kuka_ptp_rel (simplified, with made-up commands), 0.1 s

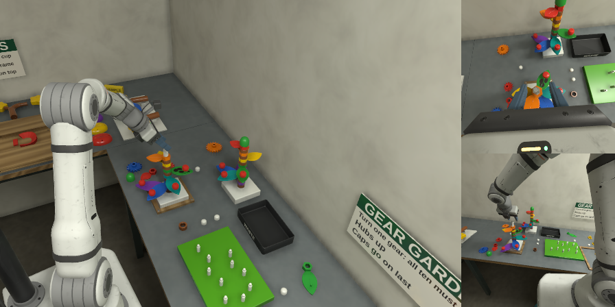R joints -57 21 106 -47 46 -85, 461 402 272, 58 -8 -81, -12 -99 0, 46. Torso joints 516. Base. Camera 65 -543 1037, 46 63 -62, 83 -56 4

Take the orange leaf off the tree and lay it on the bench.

PTP_REL {A1 -0.07, A2 1.15, A3 0.62, A4 -1.72, A5 -1.19, A6 2.11}
